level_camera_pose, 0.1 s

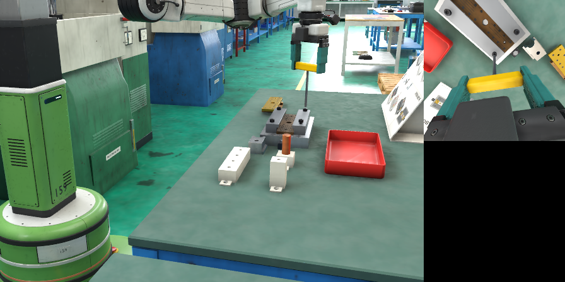R 277 211 1324, 0 100 0, -63 0 78, 83. Base. Camera 398, 0 31 95, 100 1 0
R569553581500600500437500578083 B500500500

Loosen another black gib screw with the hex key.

R569553581500600500480500598073
